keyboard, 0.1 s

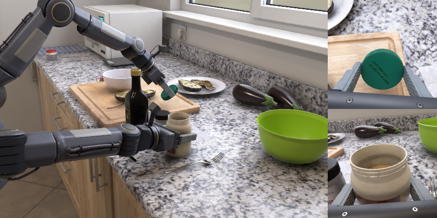R 59 465 1010, 71 21 68, 69 0 -72, 76. L 19 439 1346, 59 79 18, 29 1 -96, 72. Camera 528, 0 36 93, 100 -1 0

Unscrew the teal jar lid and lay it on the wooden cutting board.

R> x10 L> d1 f9 w4 x3
